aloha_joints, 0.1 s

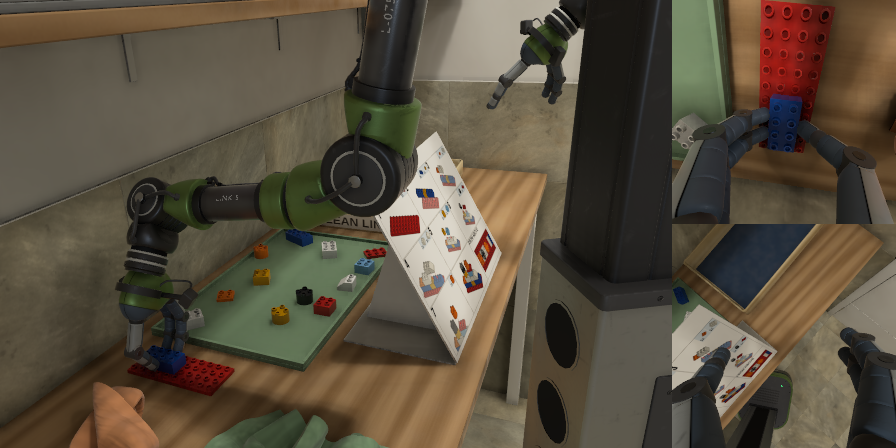R joints -2 6 123 47 -106 90, 532 -114 333, 44 11 -89, 26 -97 1, 121, tips 0 -70 146, 12 69 147, -12 69 147. L joints 62 3 80 -36 -83 -87, 221 590 29, 7 -4 -100, -86 50 -8, 29, tips 0 22 144, 12 -23 147, -12 -23 147. Torso joints 832. Base. Camera -561 385 544, 92 -9 -38, -12 -99 -4
[1.074, 0.045, 1.392, -0.626, -1.443, -1.515, 0.23, 0.000, 0.022, 0.144, 0.012, -0.023, 0.147, -0.012, -0.023, 0.147, -0.036, 0.112, 2.143, 0.813, -1.851, 1.572, 0.96, 0.000, -0.070, 0.146, 0.012, 0.069, 0.147, -0.012, 0.069, 0.147, 0.832, 0.000, 0.000, 0.000]

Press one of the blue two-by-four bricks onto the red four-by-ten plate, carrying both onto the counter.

[1.074, 0.029, 1.468, -0.624, -1.504, -1.510, 0.27, 0.000, 0.025, 0.144, 0.012, -0.027, 0.147, -0.012, -0.027, 0.147, -0.031, -0.076, 2.362, 0.875, -1.657, 1.435, 0.90, 0.000, -0.066, 0.146, 0.012, 0.064, 0.147, -0.012, 0.064, 0.147, 0.832, 0.000, 0.000, 0.000]
